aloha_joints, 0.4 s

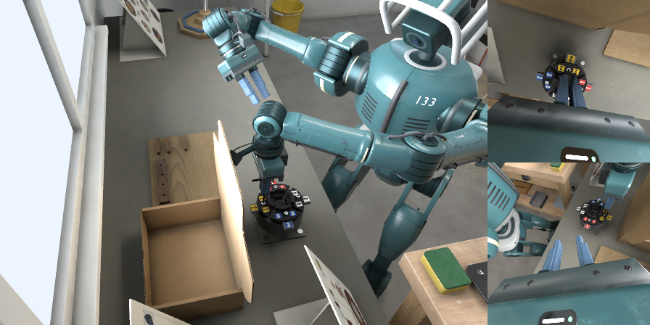R joints 121 85 -93 111 -38 89 -53, 338 -275 277, 0 71 -70, 100 0 0, 28. L joints 103 -14 -90 51 -79 95 -148, 482 -127 159, 1 1 -100, -56 -83 -2, 5. Torso joints 317. Base. Camera 985 250 878, -52 -47 -71, -68 74 2
[1.792, -0.245, -1.578, 0.892, -1.381, 1.662, -2.590, 0.04, 2.109, 1.484, -1.628, 1.937, -0.667, 1.552, -0.926, 0.25, 0.317, 0.000, 0.000, 0.000]

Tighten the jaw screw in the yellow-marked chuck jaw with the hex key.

[1.821, -0.251, -1.591, 0.868, -1.340, 1.668, -2.331, 0.00, 2.108, 1.484, -1.628, 1.936, -0.667, 1.552, -0.926, 0.25, 0.317, 0.000, 0.000, 0.000]
